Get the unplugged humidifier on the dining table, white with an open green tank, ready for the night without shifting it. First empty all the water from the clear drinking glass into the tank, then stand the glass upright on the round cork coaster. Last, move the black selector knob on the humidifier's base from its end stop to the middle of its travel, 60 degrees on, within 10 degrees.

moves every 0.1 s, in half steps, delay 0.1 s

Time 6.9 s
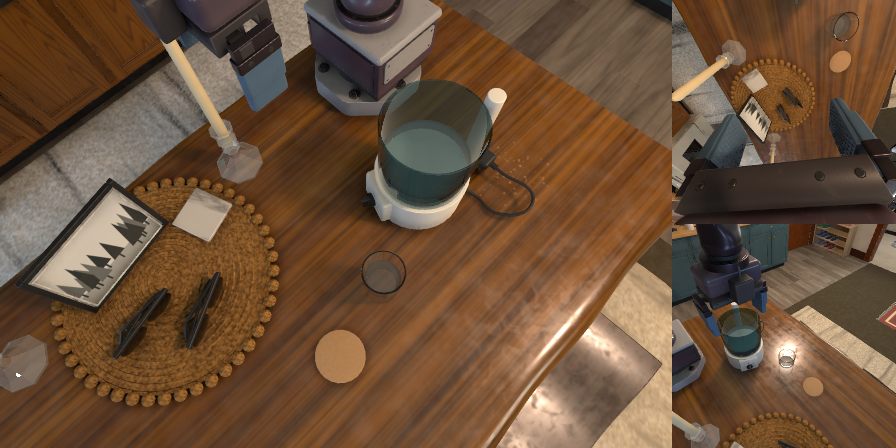C569 R468570317500600500569500427094e494534386

hold
R499504498499500502500
R500512492495500503500
R502524483490498509500
R502538475485496514500
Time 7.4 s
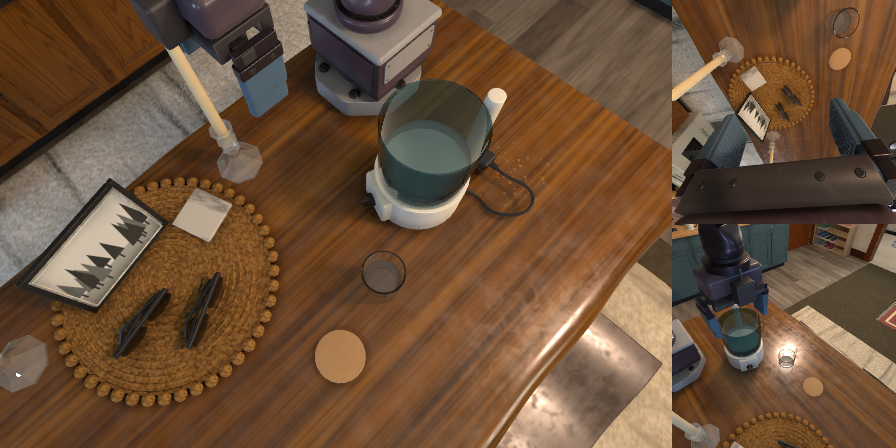C569 R468572315498600497569499428094e494534387

R503550466480496518500
R504560460475494521500
R505564457473492522500
R508564459471490522500
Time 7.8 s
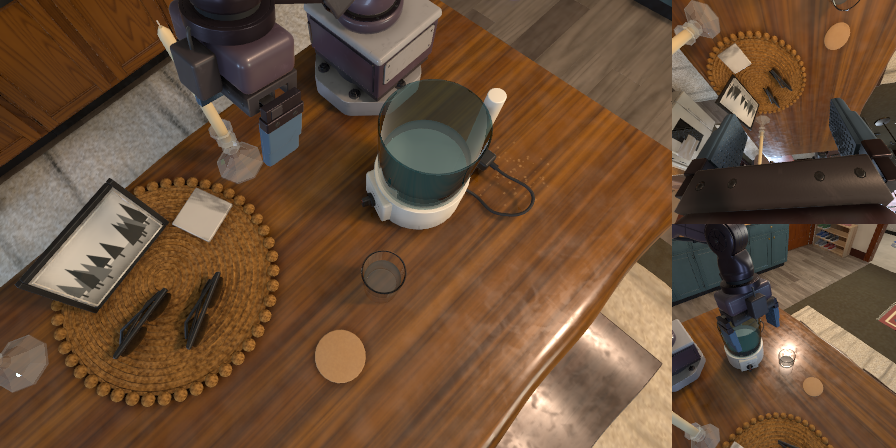C569 R468584307484597481572498431094e496533389

R511564462470486520500
R511564464472484518500
R514564467473482515500
R518562473474478513500
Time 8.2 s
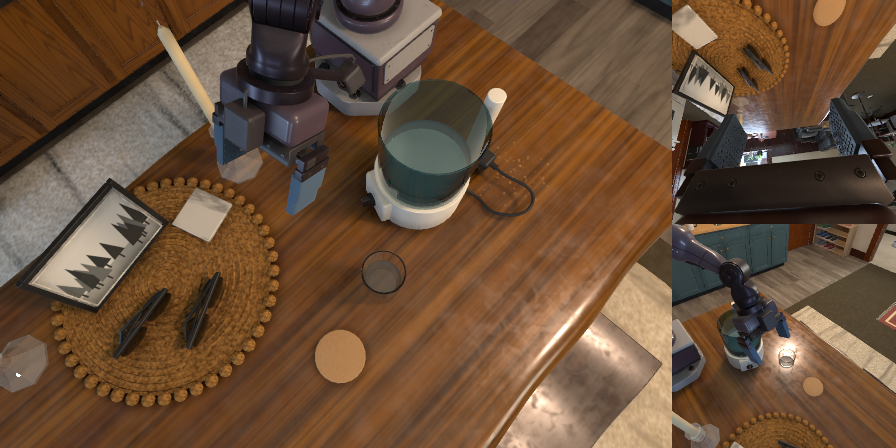C569 R471599299473587458580496439094e498533389

R521558476476474511500
R522554480477472508500
R523550486479470506500
R526546489480468503500
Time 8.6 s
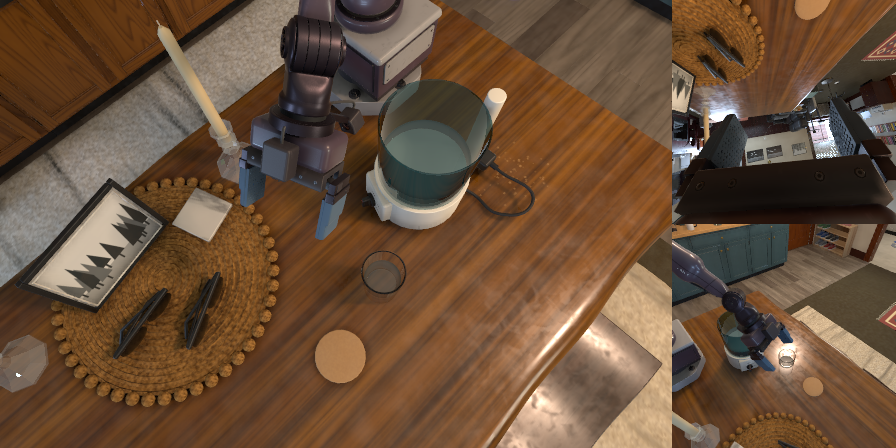C569 R475611294477576439590493458094e498534386

R527542493482468503500
R528542497486468502500
R526540497486466502500
R527538499485466500500
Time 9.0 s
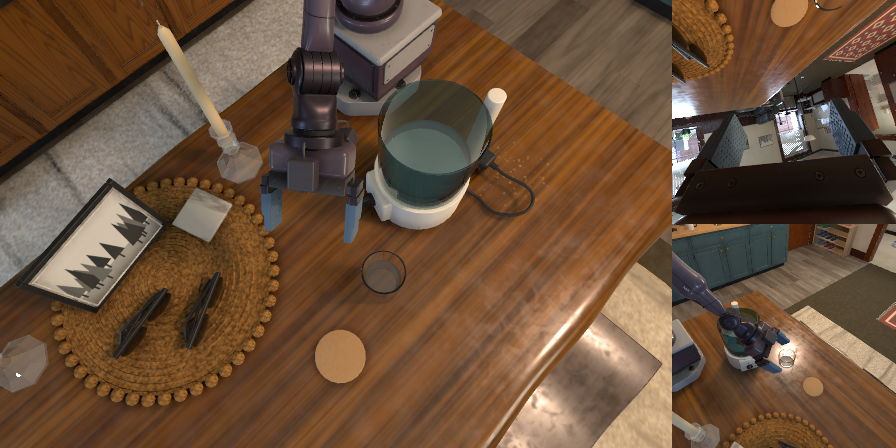C569 R481621293493567426598491483094e496536382

R529538501487466499500
R527538499488466501500
R527538499486466502500
R529538501485466500500
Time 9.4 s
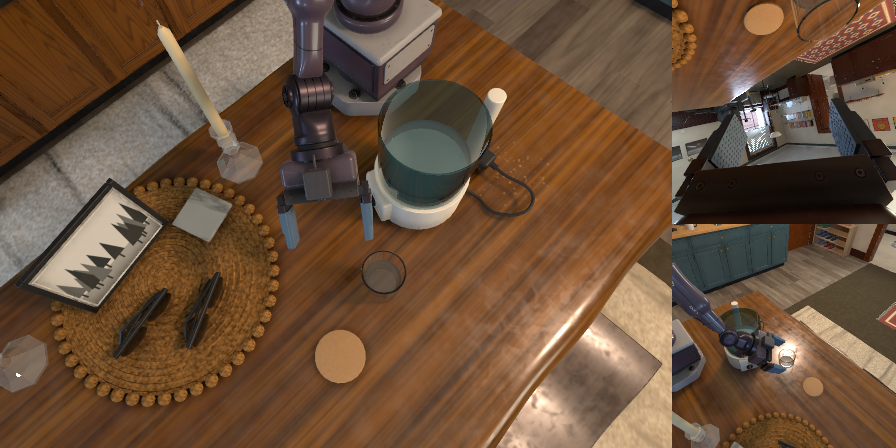C569 R487629292513559420599491510094e491539376

R527538501485466500500e481530460
R527538501486466502500
R528540503488466501500
R526540503487466499500
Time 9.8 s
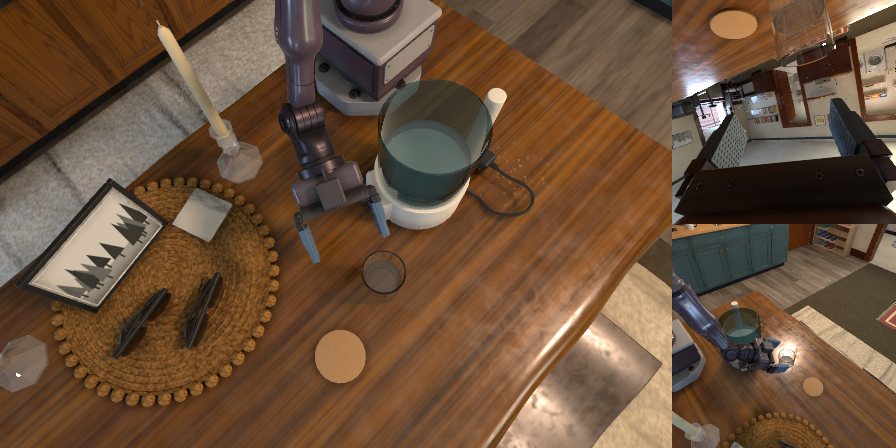C569 R494638293534550420593495536094e486546367

R525536502487468499500
R521530503490474501500
R517522502492480502500
R511516501494486502500
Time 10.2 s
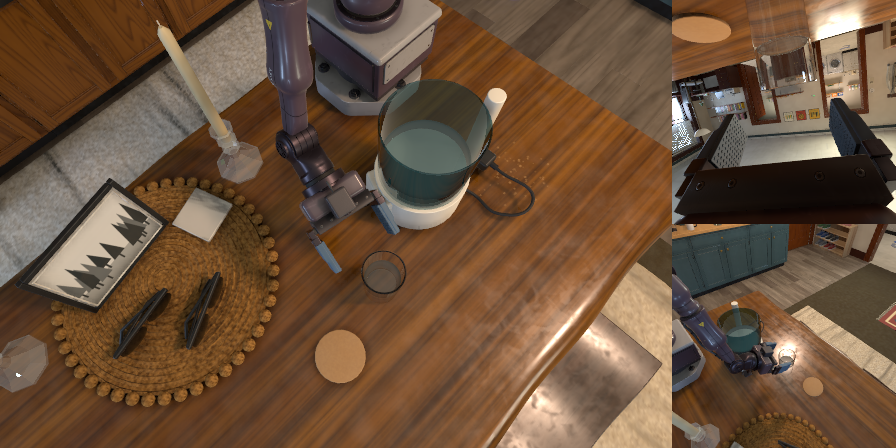C569 R499645293551544426583499556094e481555359

R504508501
hold
hold
R503508495
R508518492
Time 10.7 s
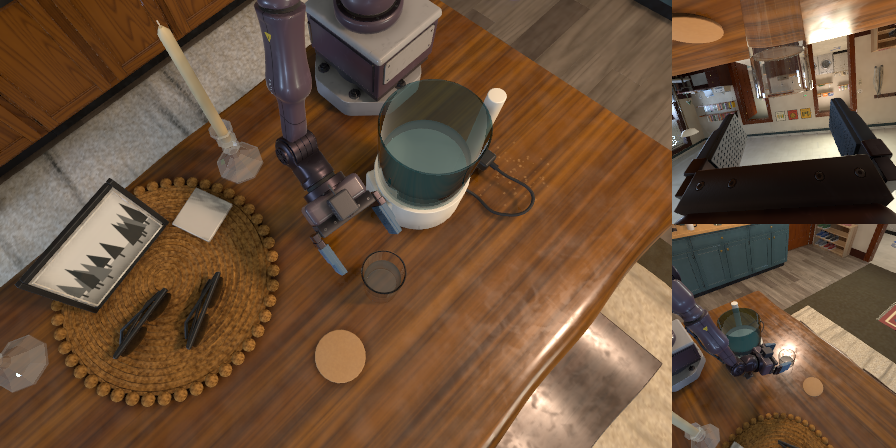C569 R500647293554542428580500560094e480557357

R515532486
R519544478
R521552476
R519550476
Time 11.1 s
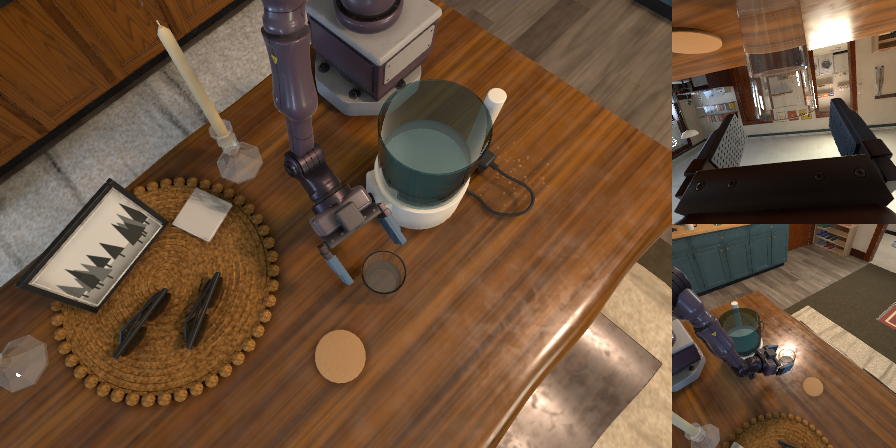C569 R503654290554542428580500560094e480563353

R516540481
R511528489500500500500
R507518494
R503510495
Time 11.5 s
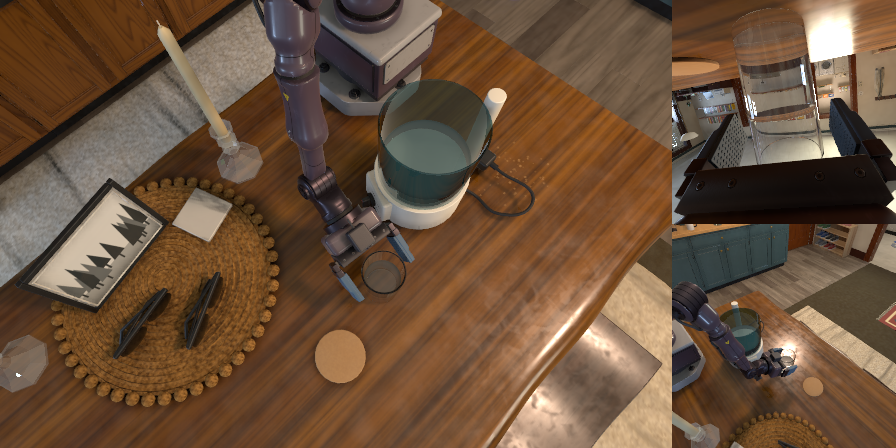C569 R506663286554542428580500560094e480572347

hold
hold
R500500500500500500460
R500500500500500500460
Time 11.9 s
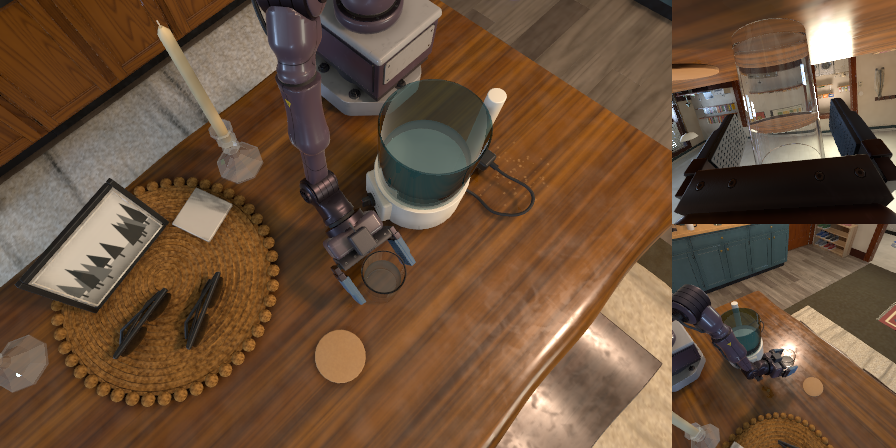C569 R507664285554542428580500560094e480573347

R500500500500500500460
R500500500500500500460
R500500500500500500490
R500500500500500500490
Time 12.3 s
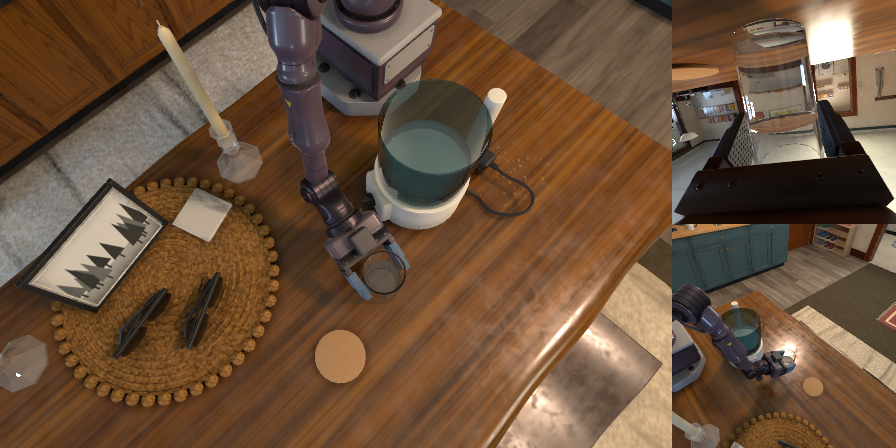C569 R507664285555542428580500560070e480573346

R500500500500500500490
hold
hold
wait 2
R500492500500498500500
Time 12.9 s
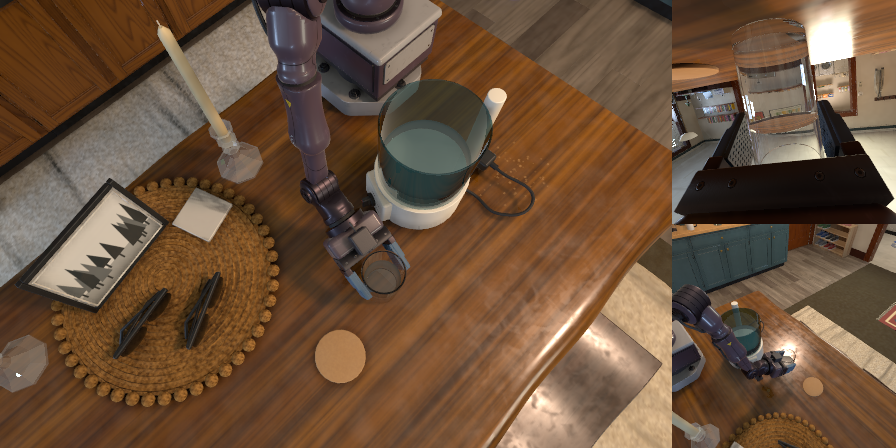C569 R507664285554542428580500560070e480573346

R500482500498496499500
R500462500492494500500
R503446503488492501500
R505428509486486504500
